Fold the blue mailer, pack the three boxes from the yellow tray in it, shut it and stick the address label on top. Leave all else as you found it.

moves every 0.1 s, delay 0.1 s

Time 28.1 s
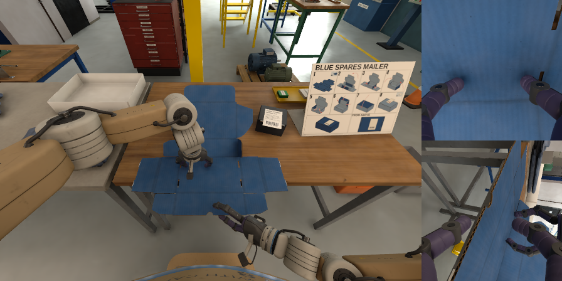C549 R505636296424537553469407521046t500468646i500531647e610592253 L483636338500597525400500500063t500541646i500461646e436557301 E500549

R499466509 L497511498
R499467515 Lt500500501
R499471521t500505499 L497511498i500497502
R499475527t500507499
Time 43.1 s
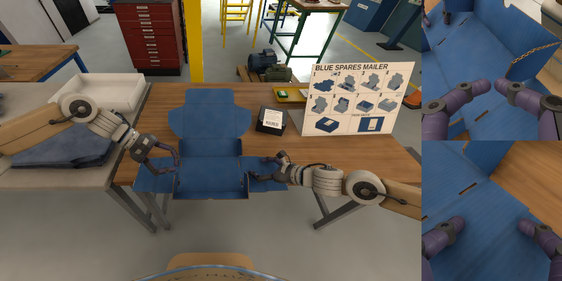C549 R543637337444560557572500570059t500462646i500538647e623573264 L467617327574566487455534417000t500508641i500495640e389560289 E500549

L504488516491487492500
L505489516491486492500
Ri500508501 L505492515491486492500
L504496515491486492500
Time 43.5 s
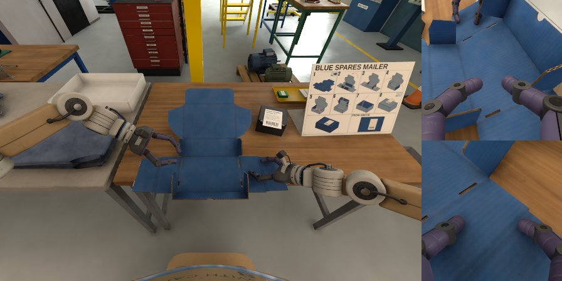C549 R543637337444560557572500570059t500462646i500538647e623573264 L469613333582557493474527407021t500519646i500482646e390562289 E500549

L503499514490487492500
L503500513490487493500
L504500513490486493500
L503501513490486492500
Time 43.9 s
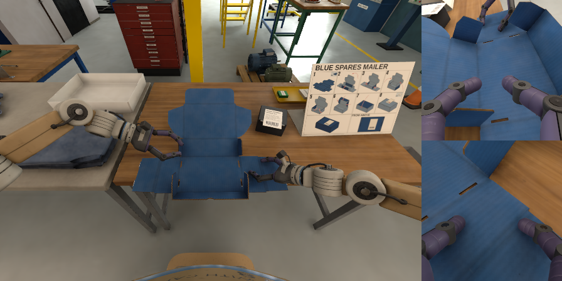C549 R543637337444560557572500570059t500462646i500538647e623573264 L471612341589546504498512401022t500520646i500481646e391568287 E500549

L502501513491486492500
L503500513491486492500
L504500513490486492500
Rt500495501 L504500513490486493500
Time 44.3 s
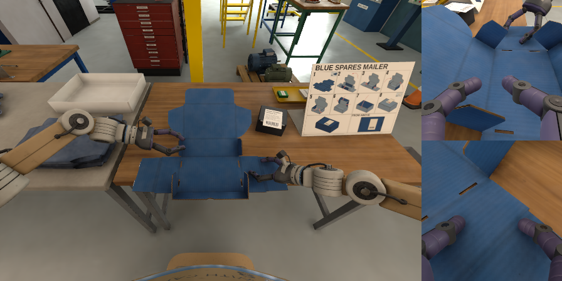C549 R543637337444560557572500570059t500462646i500538647e623573264 L472613347592537516519497402022t500520646i500481646e392574284 E500549

Ri500508501 L504502514491486493500
L504502513491486493500
L504503513491486493500
L504503513491485493500
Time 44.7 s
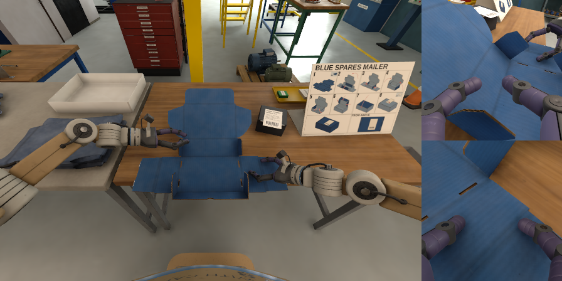C549 R543637337444560557571500570059t500462646i500538647e623573264 L473614353591532528535482408022t500520646i500481646e394579281 E500549

L504506512492487493500
L503511510494489495500
L502515506497493497500
L501513499500497498500
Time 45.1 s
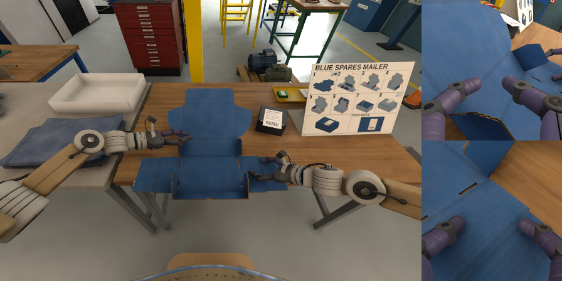C549 R543637337444560557571500570059t500462646i500538647e623573264 L475618358587528541548469418022t500520646i500481646e397585278 E500549

L500508490502499499500
Rt500495500i500509501 L500497481505499500500e487508481
L500492474506500501500e482509475
L500493471506500500500e484510474
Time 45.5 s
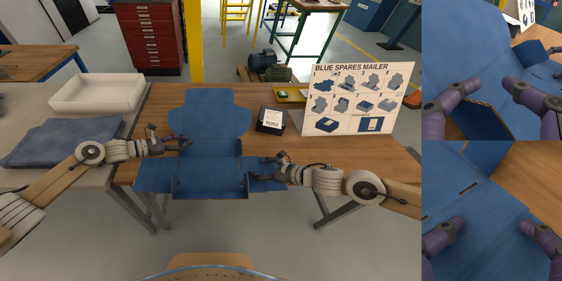C549 R543637337444560557571500570059t500462646i500538647e623573264 L475619352586525544550473418023t500520646i500480647e394590270 E500549

L501497471506500500500i500501500
L501500470506500500500
R502502495t500503501i500497501 L501505476504500499500
R505490491499499500500t500504500i500496500 L501510487502501499500
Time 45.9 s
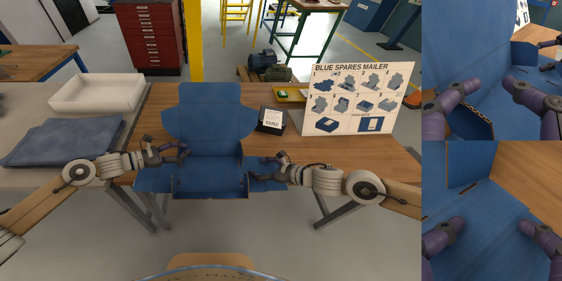C549 R543637337444560557572500570061t500461646i500539647e623573264 L475618341586522546550479416023t500520646i500480647e390592261 E500549

R506478483501498502500t500505500 L500511496i500501500
R503470473502495503500t500505499i500495499
R500472464502491504500t500506499i500492498 Li500495502
R498475458503489505500t500518496i500474493 Li500492502
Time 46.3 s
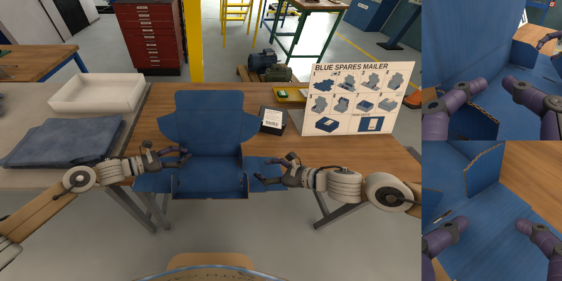C549 R544628328440558555568501573051t500466646i500534646e628568259 L475620340587520546549481415016t500520646i500488645e389594258 E500549

R493478457505489506500t500505499i500492499 L499506500i500491502
R487483460509491506500t500497501i500504502 Li500489502
R482488466513494506500 Li500488503
R478492471515497507500i500509502e497513488 Li500487503
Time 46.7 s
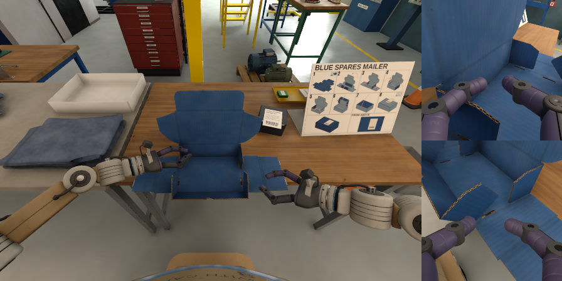C549 R540619309428545552557496582040t500471645i500527646e635563247 L475620340587520546549481415017t500520646i500486645e389594259 E500549

R475494474517498507500 Li500487503
R474495474518499506500 Li500486502
R473497478517500504500t500499500
R470500483514500502500 Li500487502
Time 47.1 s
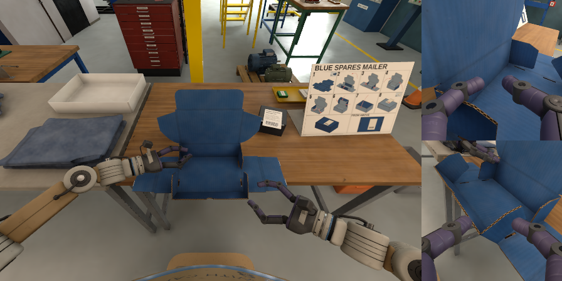C549 R529617298424525559556480580045t500469646i500531647e630574243 L475620340586520546549482415021t500520646i500483646e390594259 E500549

R464505492510499498500 Li500488502
R457511501505498492500
R454515508501498488500 Li500489502
R452516511500498486500
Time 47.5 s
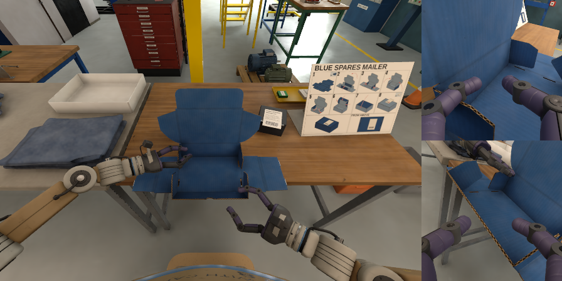C549 R512621298425526560552468579046t500468646i500531647e617590245 L475620340586520546550482415022t500520646i500481647e390594259 E500549

R453516512500498486500e456529523
R453515512500499487500e453525524
R458509512500499489500
R465501513499499492500 L499508499
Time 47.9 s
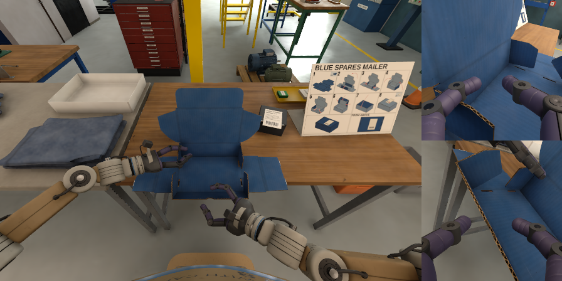C549 R492628303429539559544458580046t500468646i500531647e598600254 L475620340586520546550482415023t500520646i500480647e390594259 E500549

R476493515499500496500
R485487517
R492486520 Li500491501
R497488521
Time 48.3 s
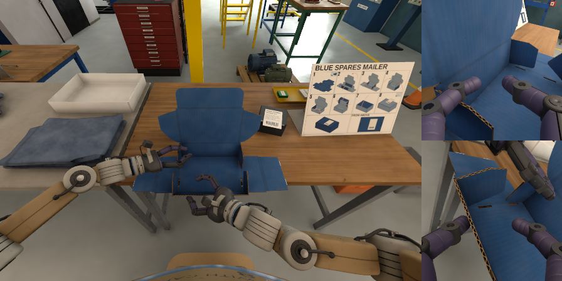C549 R485624311431542559542457580046t500468646i500531647e590601261 L475620340586520546550482415023t500520646i500480647e390594259 E500549

R500491518 L500508498501500500500
R501495509t500501500 L499509497507500500500
L499510496512500499500
L500510496514500499500i500493502
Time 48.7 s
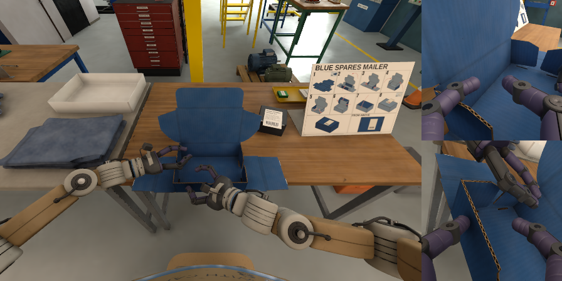C549 R484622315431542559542458580047t500467646i500531647e590599265 L475620339586515548550493414025t500520646i500478647e390595256 E500549

Rt500502500 L500509496514500499500i500495501
L500508496515500499500i500497501
Rt500503500 L500507497511500500500t500497499i500505498
Rt500501500 Lt500494498i500513496
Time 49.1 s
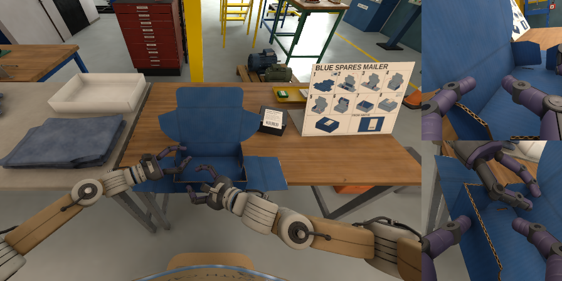C549 R485622315431542559542458580045t500469646i500531647e590599264 L475621339586504551550511414028t500519646i500474648e392597254 E500549

Lt500491497i500519494
Rt500499500 L500507497502500499500
Lt500499499i500508498
Lt500503501i500501501
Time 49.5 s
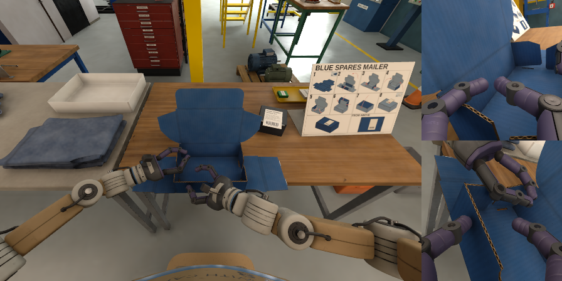C549 R484622315431542559542458580045t500469646i500531647e590599264 L475621338586505551550511414003t500510643i500491643e392597254 E500549

Lt500505502i500497502
R509498495500501501500 Lt500506502i500495502
R525496488501503503500e523498486 Li500495501
R538494486501506506500 Lt500504501i500496501
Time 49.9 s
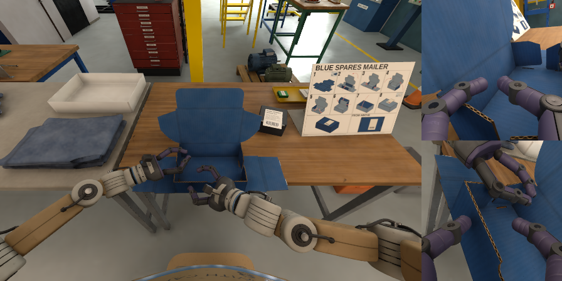C549 R489621313431541560544458579045t500469646i500531647e595599262 L475621339586505551550511414012t500515645i500486645e392597254 E500549

R544490489501510509500 Li500497501
R545490493501513511500 Li500498501
R546492495502515512500 Li500498501
R547496496501516512500 Lt500502500
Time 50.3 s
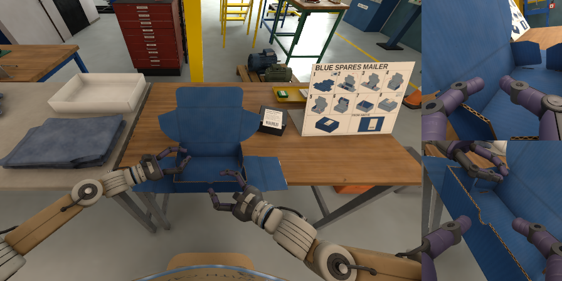C549 R508617310437530572563466570046t500469646i500531647e607597247 L475621339586505550550511414016t500516645i500484646e392597254 E500549

R547501497500516511500
R547505497499517511500e515492474
R547506497499517511500e513492478
R545510496499516511500
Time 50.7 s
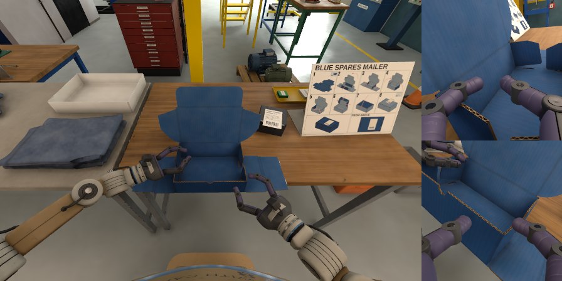C549 R526619309449523583580477555046t500469646i500531647e613595238 L475621339586505550550511414018t500517645i500483646e392597255 E500549

R539517494500515509500
R531527491500515507500
R524536488500515505500
R520540488500514504500
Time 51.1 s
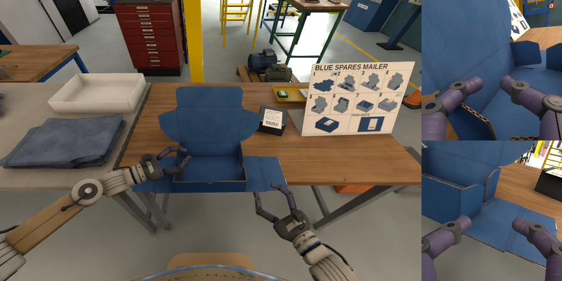C549 R543628307466519592592488537046t500469646i500531647e615593229 L475621339586505550550511414018t500517645i500483646e392597255 E500549

R518541488500513504500
R515535495500511503500
R510523507500508502500
R505510518e491507511
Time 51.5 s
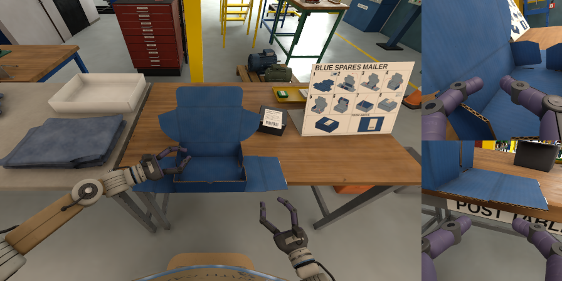C549 R551644304481516597598493520046t500469646i500531647e605600221 L475621339586505550550511414018t500517645i500483646e392597255 E500549

R502501525499501499500e499503518
R501493523500499495500
R500488513501496489500
R499484505501494485500
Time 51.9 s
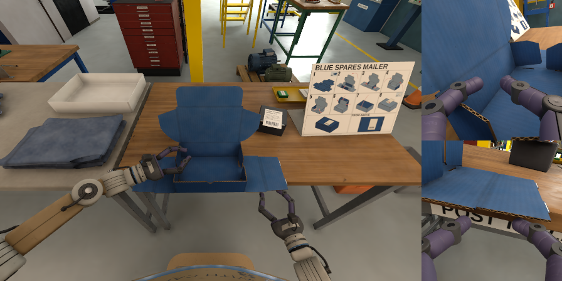C549 R552643314482517597597486521046t500469646i500531647e604601228 L475621339586505550550511414018t500517645i500483646e392597255 E500549

R500483501502494483500
R500482500503493483500
R500483499503493483500
R499484499503493483500
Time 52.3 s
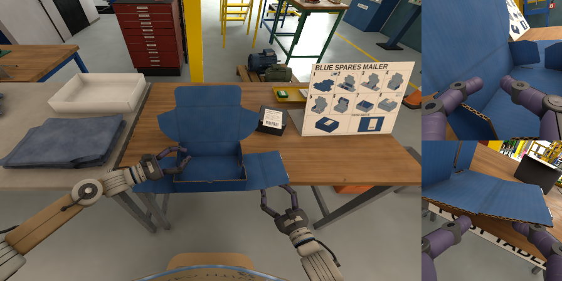C549 R552637314478519596589465528046t500469646i500531647e609598229 L475621339586505550550511414018t500517645i500483646e392597255 E500549

R498486499503492483500
R497489499503491483500
R497490499503491483500
R497491499503491483500
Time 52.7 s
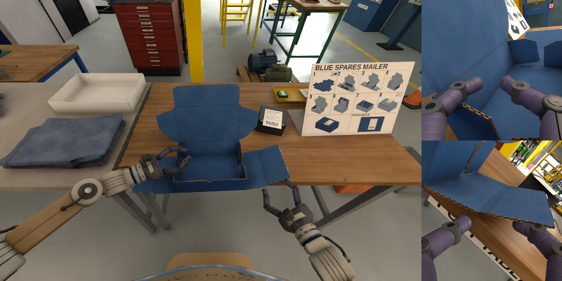C549 R550632314471522593571439537046t500469646i500532647e616593232 L475621339586505550549511414018t500517645i500483646e392597255 E500549

R497490500504492484500
R496490500504492484500i500499500e509491510
R496490500503491483500
R496491500503491484500
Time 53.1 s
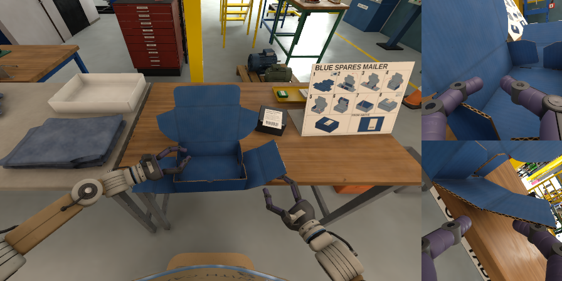C549 R549628314465525590549423540046t500469646i500531647e620589236 L475621339586505550550511414018t500517645i500483646e392597255 E500549

R495491500504491484500
R495492501505490484500i500499500
R494492502505489485500
R494492503505489485500
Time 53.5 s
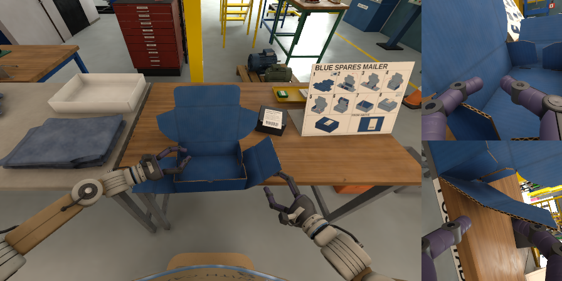C549 R547625315459528587523411540046t500469646i500531647e624584238 L475621339586505550550511414018t500517645i500483646e392597255 E500549

R494493503504490485500i500499500
R494493502505489485500
R494493502505489485500
R493493503505489485500
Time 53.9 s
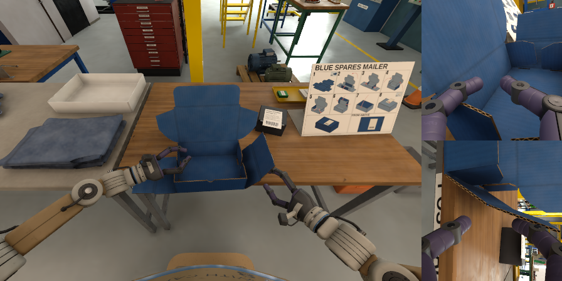C549 R545623316453531582500407536045t500469646i500531647e626581241 L475621339586505550550511414018t500517645i500483646e392597255 E500549

R493492503504489485500
R492492504504489485500
R491494504504489486500
R488495505504488486500i500501500
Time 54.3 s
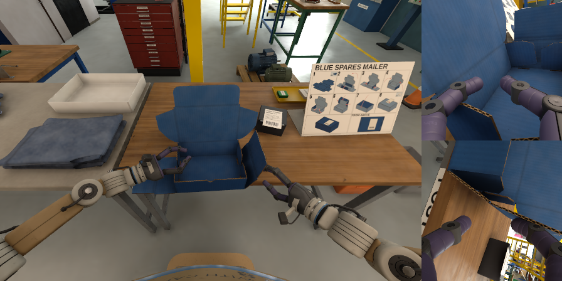C549 R541620317447538576471408526044t500469646i500530647e628576246 L475621339586505550550511414018t500517645i500483646e392597255 E500549

R487495506504487486500
R487495506504487487500
R488495506503487486500i500502500
R487495506501487486500 L500507497501500499500
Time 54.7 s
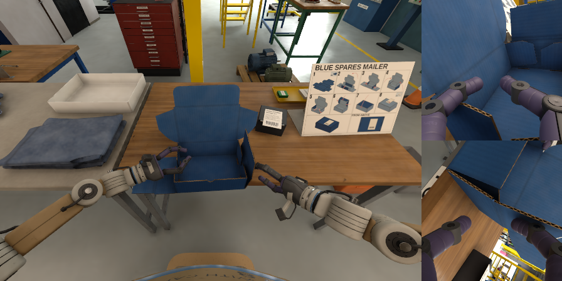C549 R536619320442544569452414515044t500469646i500530646e628574251 L475621339586505550550511414018t500517645i500483646e392597255 E500549

R487495507499488486500 L500508497498500499500
R487495507497489485500 L499509497496500499500
R488496507496490484500i500503501e488484539 L499510497495500498500
R488499507495491484500 L499510497496500498500
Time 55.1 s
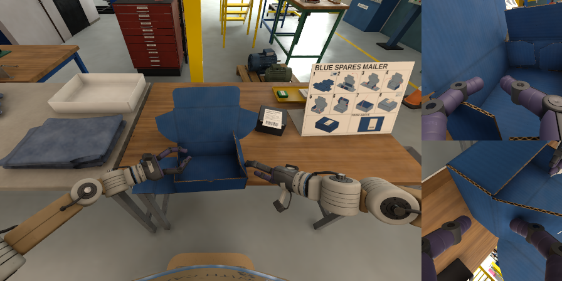C549 R531618323442557558433426506042t500469646i500527645e626569262 L475622339586507550550507413017t500517645i500484646e391597255 E500549

R488502507494492483500i500507502 L498510498497500499500
R488504507494493482500t500502500i500500501
R489506507494494481500t500506499i500493500
R490507505494494481500t500510498i500486497
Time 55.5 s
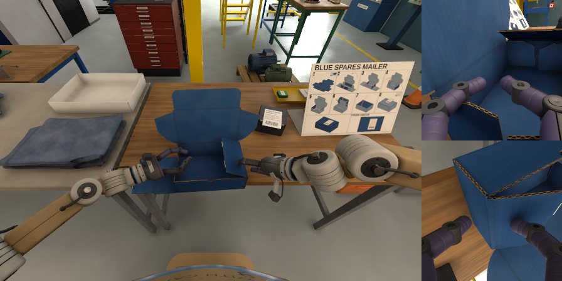C549 R528619326452574548416445501042t500469646i500529646e618563279 L475622339586508550550506413015t500518645i500486646e391597255 E500549

R492509504495496481500t500500501i500501501
R494511504495497481500t500500501i500499500
R495513504494498481500t500497501i500504502e452483529
R496514503493498482500i500502502e452481524
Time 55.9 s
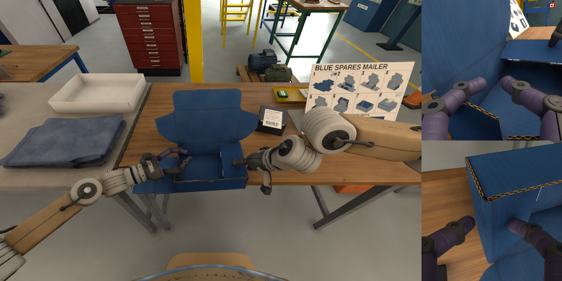C549 R525623328473588539404472498037t500473646i500527646e596555297 L475622339586508550550506414015t500518645i500487645e392597255 E500549

R496515503492499483500e453480520
R497515502492500484500e455482515
R498515502492499485500e456484511
R499511501493499488500i500498500e466490506
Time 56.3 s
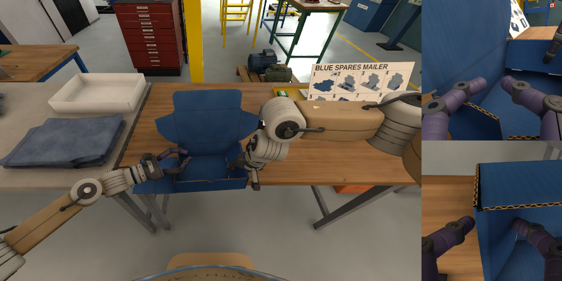C549 R525630329495596528400495498040t500473646i500530647e578547304 L476622338586508550550505414015t500518645i500487645e392597255 E500549

R500505501i500497500e483497502
Re496500500
Ri500496500
R501500499i500496499
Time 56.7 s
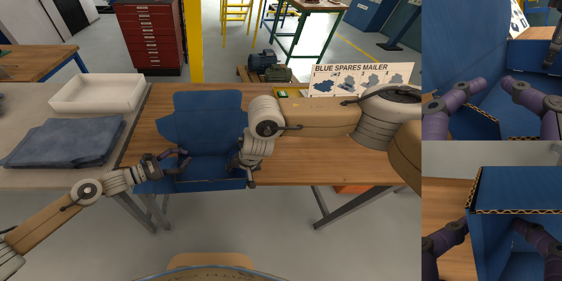C549 R525632329499597525400500498040t500473646i500529647e573547304 L475622338586508550550505414015t500518645i500487645e392597255 E500549

hold
Ri500496499
Rt500505500i500498499
R503499499i500499500e499494501
R504499499t500505500e501493501
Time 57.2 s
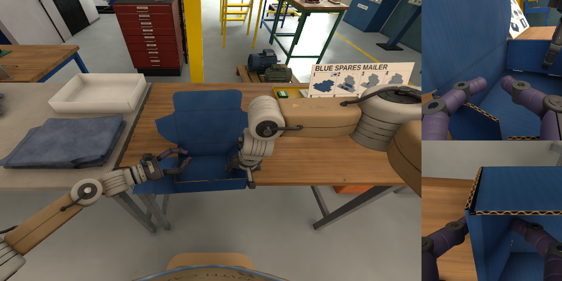C549 R525632329499597525400500498037t500475646i500529647e574546304 L476622338586508550550505413015t500518645i500487645e392597255 E500549

R504498500t500505500i500499500e502493501
R505499500t500505500e503495500
R505499500t500505500i500498499e502494500
R505498499t500505500i500498499e502494500
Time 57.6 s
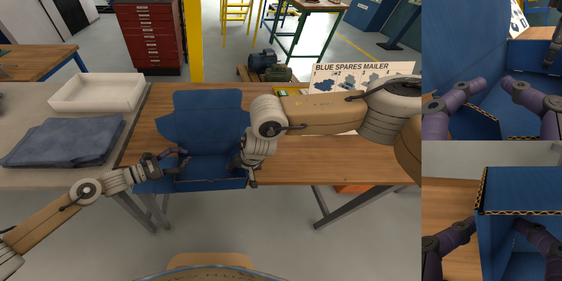C549 R526632329499597525400500498034t500481646i500532647e574543304 L475622338586508550550505413015t500518645i500487645e392597254 E500549

R504498499t500505500i500498499e502495500
R503499500t500505500i500499499e500495500
R502499500t500505500
Rt500505500i500499499
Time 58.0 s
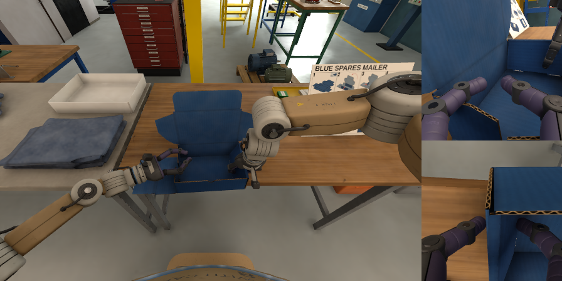C549 R528632329500597525400500498032t500486646i500535647e575542304 L475623338586508550550505413015t500518645i500487645e392597255 E500549

R501499499t500505500i500499500
Rt500505500i500499500
Rt500503500i500499500
Rt500510495i500480496
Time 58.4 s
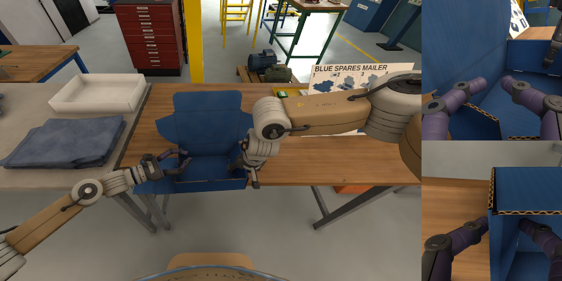C549 R528632329500597525400500498029t500492646i500538647e575542304 L475623338586508550550505413015t500518645i500487645e392597255 E500549

Rt500520487i500462488
Rt500528481i500451479
Rt500526482i500460482
Rt500529481i500458481
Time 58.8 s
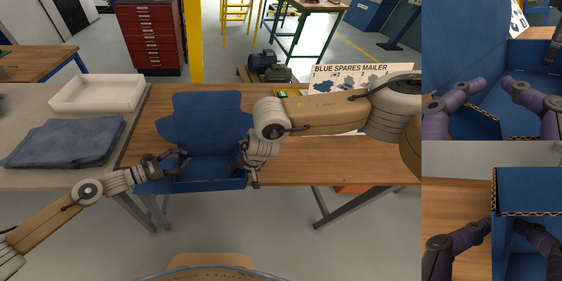C549 R528632329500597525400500498016t500495644i500529645e575542304 L475623338586508550550505413015t500518645i500487645e392597254 E500549

Ri500461483
Ri500467485
Rt500523484i500471486
hold
L501502498499501499500t500503501i500494501
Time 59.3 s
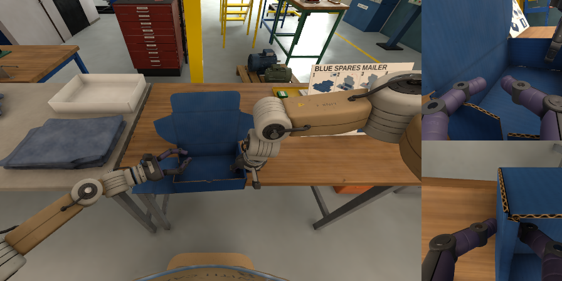C549 R528632329500597525400500498002t500501642i500520643e575542304 L475623338586508550550505413015t500518645i500486645e392597255 E500549

L505490497499502500500t500511501i500486502
L516483495500506501500t500519501i500478501
L531483492499511501500t500519500i500479500
L543490489498515503500
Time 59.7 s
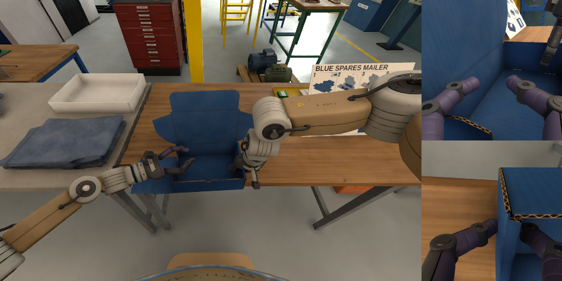C549 R528632328500597525400500498002t500501642i500521644e575541304 L481619336589510545544505410044t500531647i500471647e393595257 E500549

Rt500521485i500469485 L550493488498518504500
L552495487497519504500
L552495487497519504500e532488543
L551496488497517504500i500499500
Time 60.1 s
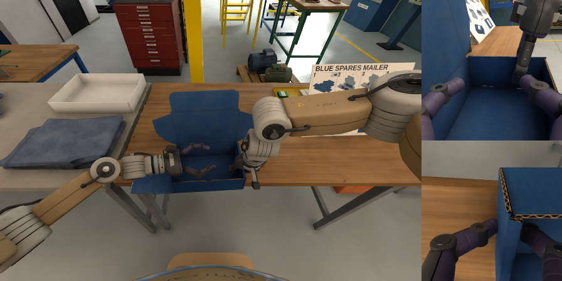C549 R528632328500597525400500498002t500501642i500521644e575541304 L502616331597516520519503402063t500540646i500461646e404592273 E500549

L549498491497513504500
L543501494499509503500
L537505496
L526508498
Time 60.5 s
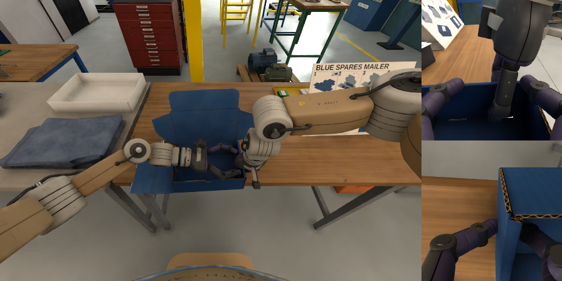C549 R528631328499597525400500498002t500501642i500521644e575541303 L520616327598520503503500400063t500540646i500460646e417588282 E500549

L514509499
L504510499
L500512499
Rt500525484i500466483 L499511499
